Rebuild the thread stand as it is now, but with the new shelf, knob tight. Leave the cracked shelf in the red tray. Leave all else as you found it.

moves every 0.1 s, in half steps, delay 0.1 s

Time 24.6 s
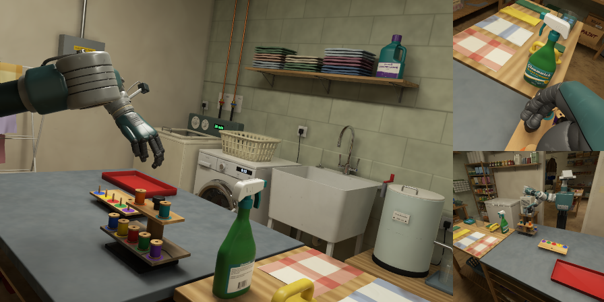C510 R455551510522593529577502437040t515520624i523574625m506575625r490540565l479539559e435501432

R540518456474550532500e492492544
R536514464482542526500e498504536
R526512472486532520500e504516526
R512506484492518512500
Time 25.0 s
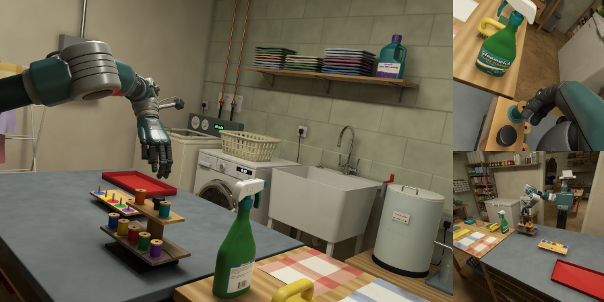C510 R465555500505600504547501412045t515517625i524577625m506576625r490540566l478539560e433498440

hold
hold
hold
hold
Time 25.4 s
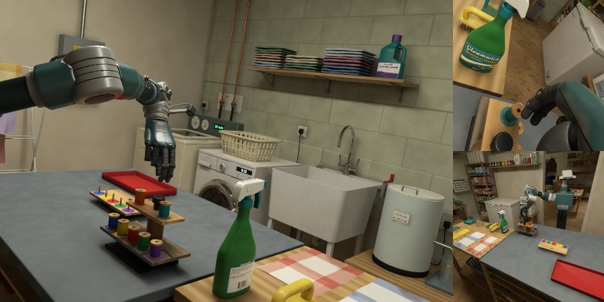C510 R466556498500600500540500408045t515517625i524577625m506576625r490540566l478539560e434499442

R500520500t500503500i500499500m500499500
R500542498t500508499i500497500m500497499r500500499l501500499
R502560498t500502500i500498500m500498500r500500499l501500500
R500560498t500506499i500497499m500497499
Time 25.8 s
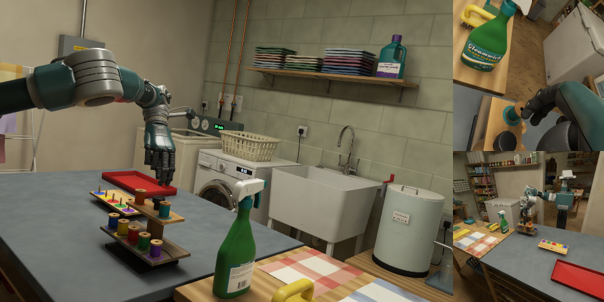C510 R466559498500600500540500408043t515518625i524576625m506576625r490540566l478539560e434501442

R498552500t500498500i500499500m500500501r500500501
R498536500t500498500
R498518500i500501500
Ri500501500
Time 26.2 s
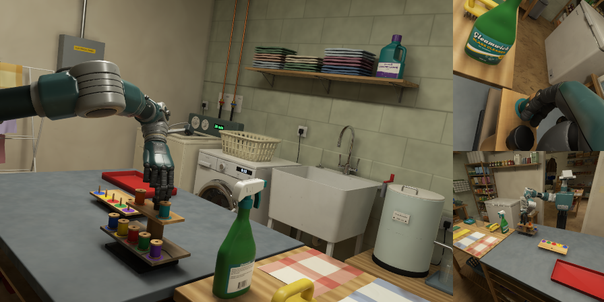C510 R467571498500600500540500408038t515521624i524574625m506574626r490540566l479539560e436506442

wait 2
Rm501502499
Rt500502500i500498500m500497499
R494500498t500508500i500492500m500491500
R492500498t500511500i500488500m500489500
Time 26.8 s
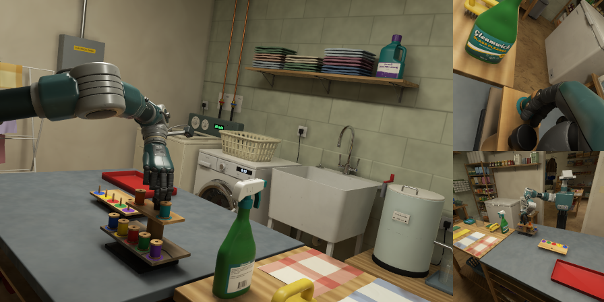C510 R467572498500600500540500408039t515520624i524574625m506573625r490540566l479539560e436507442

R492500500t500511500i500488500m500489500
R494500500500496500500t500504499i500500499m500499499r500500499
R494500500500474500500t501516495i499496498m500494496r500500497l500500498e498490486
R496500500500446500500t502528490i498491496m499488494l500500497
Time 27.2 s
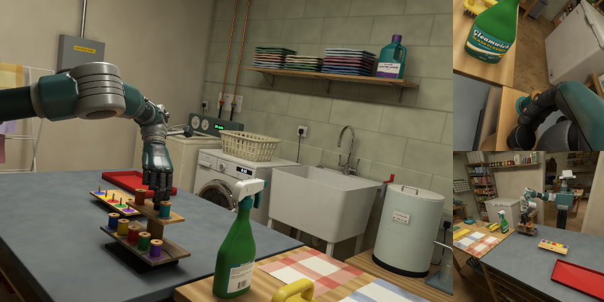C510 R467572497500600500540500408027t515525625i524566626m506566626r490540566l479539560e436507442

R496498498500432500500t501529489i498488496m499486494r500500497
R496498498500428500500t500522493i498489497m499487496r500500497l501501497
R496498498500428500500t499523492i498488497m500487495r500500497e502496444
R496500498500432500500t500526491i498487497m500485495r500500497l501501498
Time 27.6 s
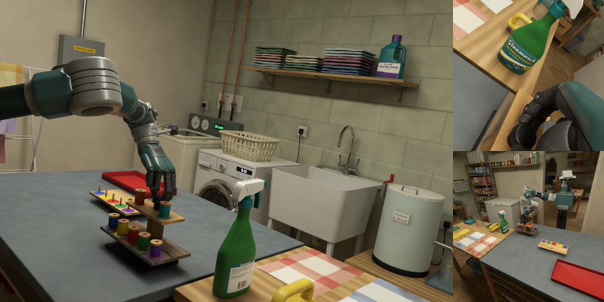C510 R467572498500600500574500433025t517527624i523567625m505567625r490540563l479539556e436505434

R496500498500456500500t500529489i499485496m500484494r500500497l500500498
R496500498500482500500l500500498
Rt499529489r500501497l500500498
Rl500501498
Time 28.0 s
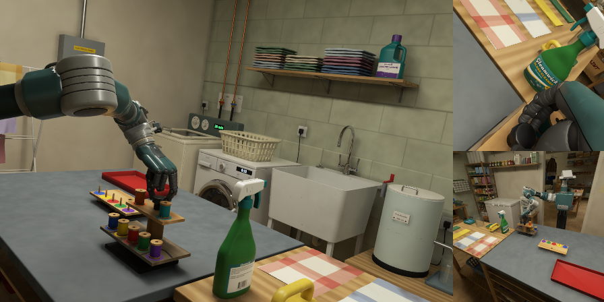C510 R467572497500600500592500460024t517527624i524566625m506566625r490540559l479540553e436505426

hold
R498500500500476500500t498524492i498489497m500487495r500501499l500501499
R496500502500430500500t497521493i498490497m500489496l500501499
R496500502502396500500t497518494i498492497m500490496r499501499
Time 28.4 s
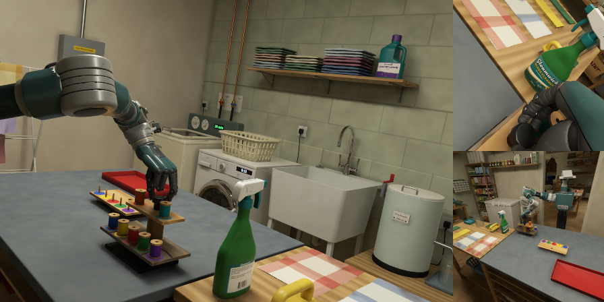C510 R467572497500600500594500465024t517527624i524566625m506566625r490541557l478541552e436505425

R496500500502382500500t498516496i498493498m500491497r499501499
R496500500500384500500t499515496r499502499
R496500500500390500500t499514497i499494499
R496500500502398500500m500491497
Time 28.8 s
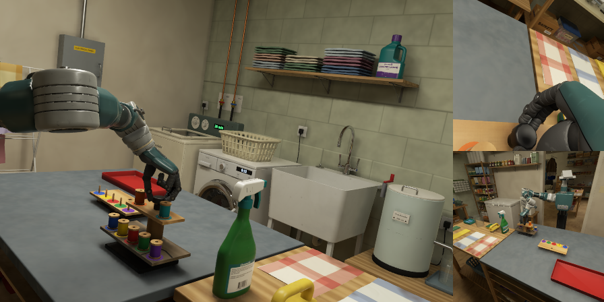C510 R467572497500600500593500538025t515527624i523567625m506567625r490542556l478542551e435512405

R498500500502406500500t499513497
R498500500502410500500i499495498
R498500500502412500500m500492497
R498500500502414500500i500496499
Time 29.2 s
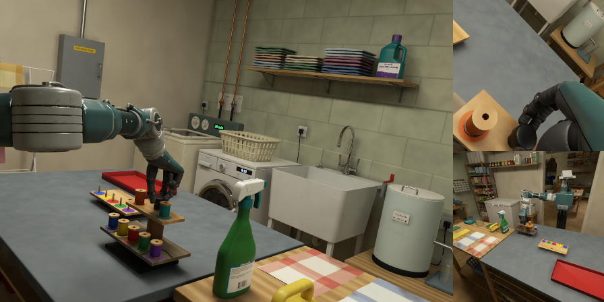C510 R467572497500600499549501587026t514526625i523566625m506567625r490543556l478542551e433518396

R498500500502416500500
R500500500500410500500
R500500500500400500500
R500500502500392500500e524508582
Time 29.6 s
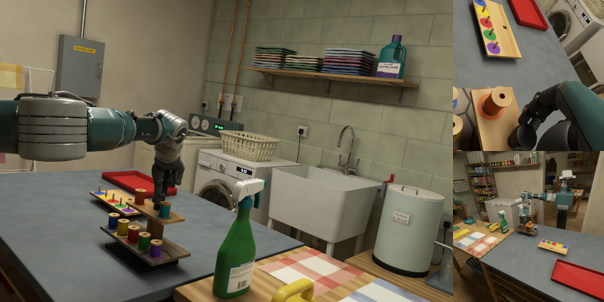C510 R467572497500600500499500600026t514526625i524566625m506567625r490543556l478542551e435522400

R498500502502386500500
R498498502500382500500e521502620
R498498502500378500500
R498498502498378498500e503500632
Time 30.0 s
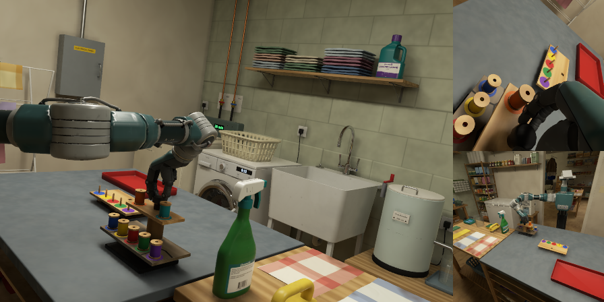C510 R467572497500600500424500565026t515526625i524566625m506567625r490543556l478542551e440523418

R498500502498380500500
R498498502498396500500e487492606
R498498502498438500500
hold
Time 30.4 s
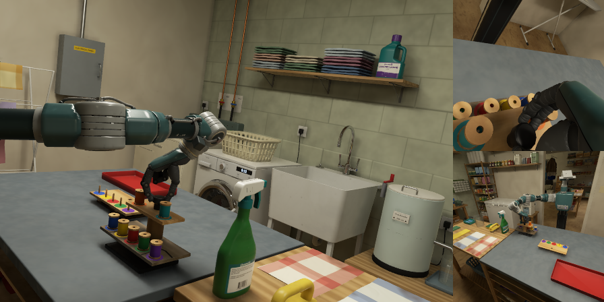C510 R467572497499600501400499491026t516527624i524567625m506567625r490543556l478542551e440523442

hold
R496498500498504498500t498510498m500493498
R496496502498514498500t499504499i499498499m500497499
R496490502500550498500t501500500i500501500m500501500
